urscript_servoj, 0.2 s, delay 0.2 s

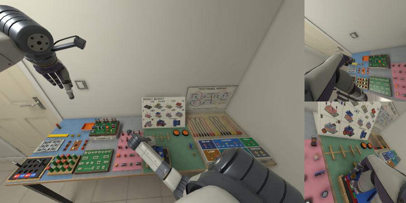R joints 7 5 -12 99 -32 -105 86, 467 -284 92, 0 0 -100, 12 -99 0, 9, tips 13 29 124, 17 64 126, 7 43 64, -10 41 57, -22 40 52. L joints 107 12 -74 78 68 -96 61, 613 -8 589, 0 0 -100, -100 0 0, 96, tips 15 12 123, 21 -106 124, 4 -106 125, -13 -107 122, -28 -104 102. Torso joints 859. Base. Camera 120 -53 788, 65 -50 -57, -61 -80 0
servoj([0.1266, 0.0883, -0.2077, 1.7235, -0.5504, -1.8395, 1.4995]) # right
rq_move(231) # right
set_thumb([0.013, 0.029, 0.124]) # right
set_index([0.017, 0.064, 0.126]) # right
set_middle([0.007, 0.043, 0.064]) # right
set_ring([-0.010, 0.041, 0.057]) # right
set_little([-0.022, 0.040, 0.052]) # right
servoj([1.8593, 0.2141, -1.2906, 1.3563, 1.1856, -1.6822, 1.0724]) # left
rq_move(0) # left
set_thumb([0.015, 0.012, 0.123]) # left
set_index([0.021, -0.106, 0.124]) # left
set_middle([0.004, -0.106, 0.125]) # left
set_ring([-0.013, -0.107, 0.122]) # left
set_little([-0.028, -0.104, 0.102]) # left
set_torso([0.859])
set_base([0.000, 0.000, 0.0000])

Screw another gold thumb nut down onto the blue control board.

servoj([0.1283, 0.1031, -0.2160, 1.7375, -0.5357, -1.8500, 1.4951]) # right
rq_move(221) # right
set_thumb([0.014, 0.027, 0.124]) # right
set_index([0.015, 0.067, 0.125]) # right
set_middle([0.006, 0.043, 0.073]) # right
set_ring([-0.009, 0.039, 0.063]) # right
set_little([-0.021, 0.039, 0.058]) # right
servoj([1.8607, 0.2133, -1.2900, 1.3549, 1.1862, -1.6832, 1.0716]) # left
set_base([0.000, 0.000, 0.0001])
